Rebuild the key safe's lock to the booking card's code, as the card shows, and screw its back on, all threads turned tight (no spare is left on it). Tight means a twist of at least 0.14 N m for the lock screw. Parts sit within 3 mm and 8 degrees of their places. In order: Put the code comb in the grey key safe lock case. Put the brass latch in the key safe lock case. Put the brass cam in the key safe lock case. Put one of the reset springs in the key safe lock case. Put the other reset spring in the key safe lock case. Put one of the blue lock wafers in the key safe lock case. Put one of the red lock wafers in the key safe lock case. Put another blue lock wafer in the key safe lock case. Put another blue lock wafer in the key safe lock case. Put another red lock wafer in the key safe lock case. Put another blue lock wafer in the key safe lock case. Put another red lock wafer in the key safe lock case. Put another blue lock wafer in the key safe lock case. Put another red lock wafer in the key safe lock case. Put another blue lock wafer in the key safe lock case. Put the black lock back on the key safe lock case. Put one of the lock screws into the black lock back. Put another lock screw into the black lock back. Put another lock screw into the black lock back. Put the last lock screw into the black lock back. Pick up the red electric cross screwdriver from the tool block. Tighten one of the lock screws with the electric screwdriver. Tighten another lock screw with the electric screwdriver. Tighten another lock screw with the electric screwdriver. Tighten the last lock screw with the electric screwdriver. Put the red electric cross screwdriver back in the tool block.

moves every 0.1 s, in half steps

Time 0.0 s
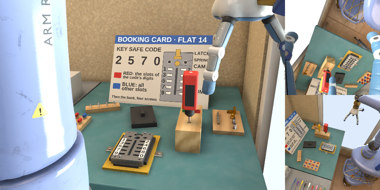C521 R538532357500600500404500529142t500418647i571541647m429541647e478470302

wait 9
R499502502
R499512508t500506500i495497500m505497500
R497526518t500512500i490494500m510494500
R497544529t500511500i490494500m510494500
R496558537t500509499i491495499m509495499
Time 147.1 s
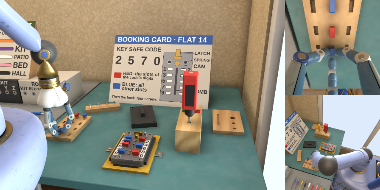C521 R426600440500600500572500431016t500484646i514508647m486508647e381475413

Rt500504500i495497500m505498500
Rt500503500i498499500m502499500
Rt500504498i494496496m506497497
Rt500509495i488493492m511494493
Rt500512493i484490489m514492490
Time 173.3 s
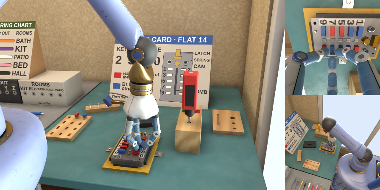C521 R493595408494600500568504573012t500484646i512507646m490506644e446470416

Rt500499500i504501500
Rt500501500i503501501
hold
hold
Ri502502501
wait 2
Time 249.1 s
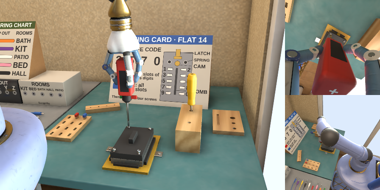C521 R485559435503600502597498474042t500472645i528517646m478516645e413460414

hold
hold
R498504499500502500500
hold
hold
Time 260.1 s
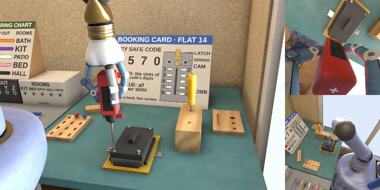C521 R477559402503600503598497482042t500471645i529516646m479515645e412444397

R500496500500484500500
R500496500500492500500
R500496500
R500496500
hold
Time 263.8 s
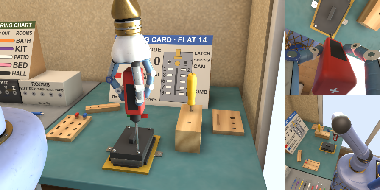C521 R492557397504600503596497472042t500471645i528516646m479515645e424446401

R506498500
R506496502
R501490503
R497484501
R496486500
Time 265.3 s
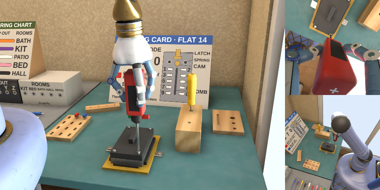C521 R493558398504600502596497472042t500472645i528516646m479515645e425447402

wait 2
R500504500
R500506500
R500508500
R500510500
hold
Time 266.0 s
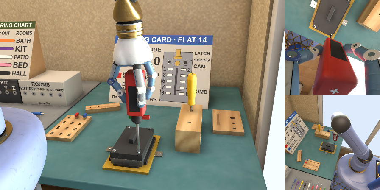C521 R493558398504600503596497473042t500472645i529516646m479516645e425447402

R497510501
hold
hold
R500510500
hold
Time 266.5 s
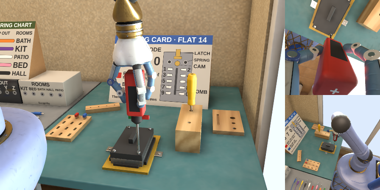C521 R493558398504600503596497473042t500472645i529516646m479516645e425447402

hold
hold
R499510502
hold
hold
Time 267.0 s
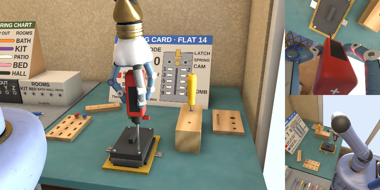C521 R493558398504600503596497473042t500472645i529516646m479516645e426447402

R498510499
hold
hold
R499510502
R499512502
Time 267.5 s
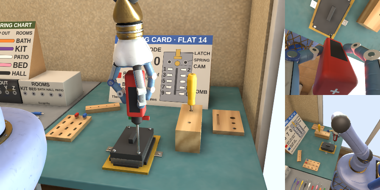C521 R493559398504600503596497473042t500472645i529516646m479516645e426447402

Ri459480474m531478478
hold
hold
R497508501
R497504501
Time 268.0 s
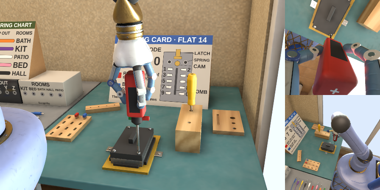C521 R493559398504600503596497473042t500472645i529516646m479516645e426447402

R500504500500502500500
R500504500
hold
R497502501
hold
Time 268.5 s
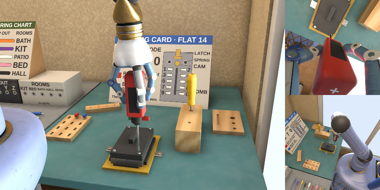C521 R493559398504600503596497472042t500472645i529516646m479515645e426447402

R500504500500502500500
hold
R500502500
hold
hold
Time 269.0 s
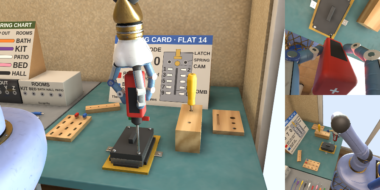C521 R493559398504600503596497471042t500472645i529516646m479515645e426447402

hold
hold
R500504500500502500500
hold
hold
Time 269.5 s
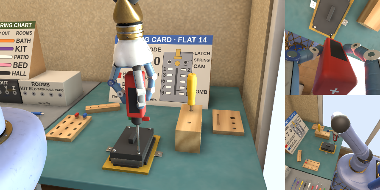C521 R493559398504600503596497471042t500472645i529516646m479515645e426447402

R497502501
hold
hold
R500504500
hold
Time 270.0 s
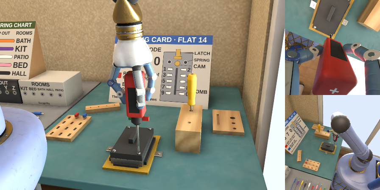C521 R493559398504600503596497471042t500472645i529516646m479515645e426447402

R500502500500502500500
hold
hold
hold
hold
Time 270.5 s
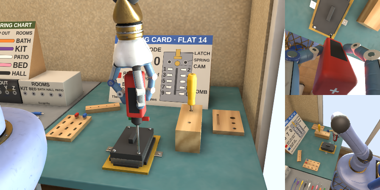C521 R493559398504600503595497470042t500472645i529516646m479515645e426447402

R500504500
hold
R500502500500502500500
hold
R500498500500500500500
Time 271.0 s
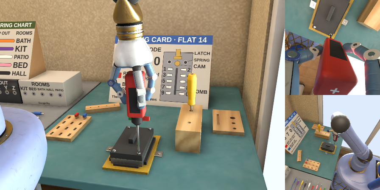C521 R493559397504600503595497470042t500472645i530515646m480517645e426447402

Ri457482474m529477478
hold
hold
hold
R500498500500494500500
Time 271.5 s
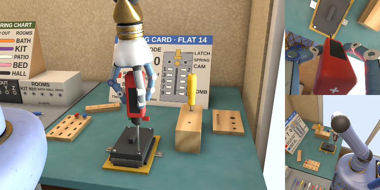C521 R493559398504600503596497471042t500471645i529515646m480516645e426447402

R500498500500484500500
R502498501500480500500
R502498501500482500500
R500496500501490498500
R500494500501496498500i461479474m533480477
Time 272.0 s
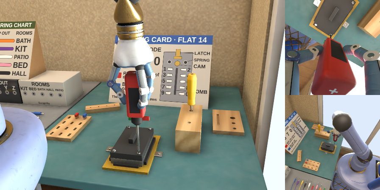C521 R493559398504600503599497485042t500471645i526518646m476514645e427446400

hold
hold
Ri462478475m534481477
hold
hold
R500488500
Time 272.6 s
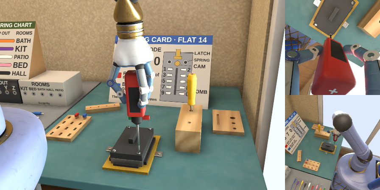C521 R493558398504600503599497485042t500471645i526517646m477514645e427446400

R502478501i462478474m535482477
R509470506
R519468516500502500500
R539466531500504500500
R557466545500508500500
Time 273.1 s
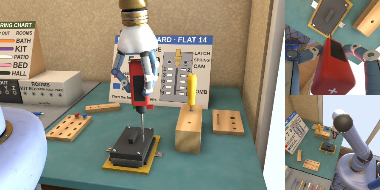C521 R498551401504600503599497484042t500471645i527517646m477515645e426445400

R571470555500510500500i462477474
R577474559500510500500e545544542
R581480561500510500500e553550541
R580486563502510501500e557550534
R579492560503510499500
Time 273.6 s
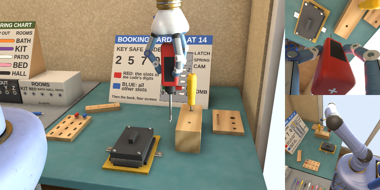C521 R518545417503600502597497475042t500471645i527516646m478515645e438457410

R571498555503508499500
R556510542503506499500
R538518528501506498500
R520520515
R506514507i462477475m535483477
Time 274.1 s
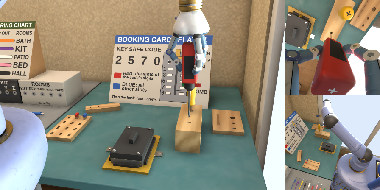C521 R530548426503600501595497469042t500471645i527516646m478515645e450467413

R500506500
hold
R498498499503500499500
hold
hold
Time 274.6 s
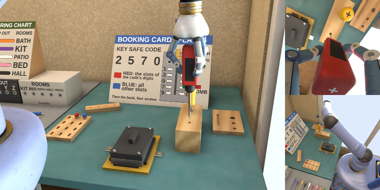C521 R530550426504600503595497469042t500471645i528516647m479515645e450467413

R500502500
R503508499499500502500
R501512498
R500512500
R498514499
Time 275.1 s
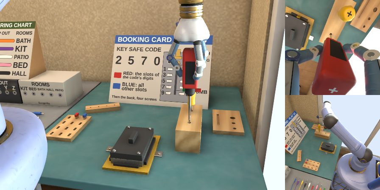C521 R531552426503600502595498469042t500471645i528516647m479516645e451469414

R500518500
R500526500
R500532500
R500536500e504520510
R499538497
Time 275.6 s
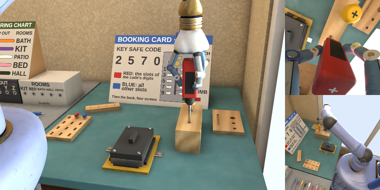C521 R531559426503600502595498469042t500471645i528516647m479516645e452472415

R498534499
R501526498
R500516500
R500510500
R500504500
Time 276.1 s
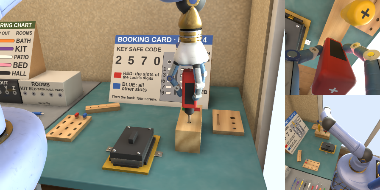C521 R531567426503600502595498469042t500471645i528515647m479516645e453475417

Rm533481477
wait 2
R498498499t500515494i478488490m518490491
Rt500501500i500500501m501500500
R500498500t500499500m500501500
Rt500499500i501500500m499501500
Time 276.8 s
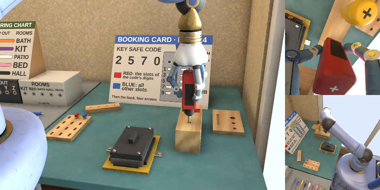C521 R530567426503600502595498469046t500470646i530517648m478516645e453475417

Rt500498500i500500499m499500500
Rt500498500i501501499m498501500
Rt500490500i506504499m489505500
Rt500488500i508505499m487505500
Rt500491501i506504500m489504501
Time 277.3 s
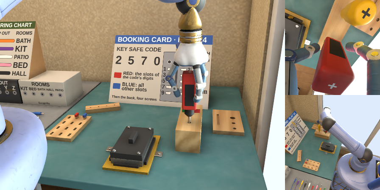C521 R531567426503600502595498469062t500460646i536520647m469520646e453475417

Rm494502501
Rm497501501
hold
R500488500
R500468500m499500500
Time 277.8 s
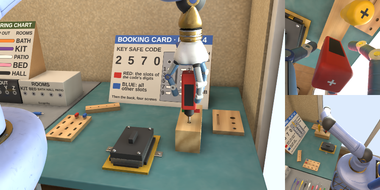C521 R531566426503600502595498469071t500456647i538522647m463522647e453475417

R500442500499502502500
R500418500498500504500
R500402500498500504500e492470484
R500396500
R500410500497500503500
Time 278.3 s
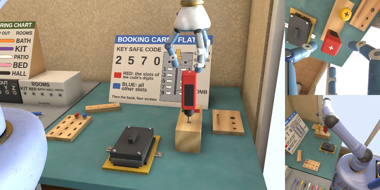C521 R530542426502600502595499469072t500456647i538522647m462522647e450467412

R500430500
R500456500498500504500
R500480500
hold
hold
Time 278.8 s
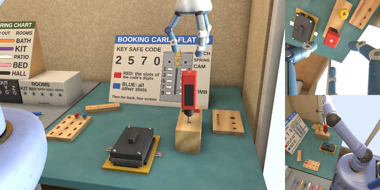C521 R530535426500600500595500469072t500456647i538522647m462522647e451464410

hold
hold
hold
hold
hold
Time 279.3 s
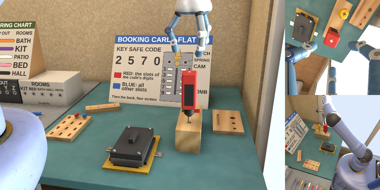C521 R530535426500600500595500469072t500456647i538522647m462522647e451464410

hold
hold
hold
hold
hold
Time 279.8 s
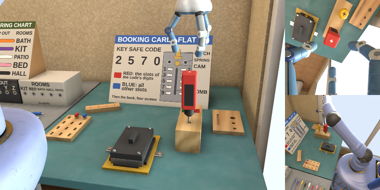C521 R530535426500600500595500469072t500456647i538522647m462522647e451464410

done
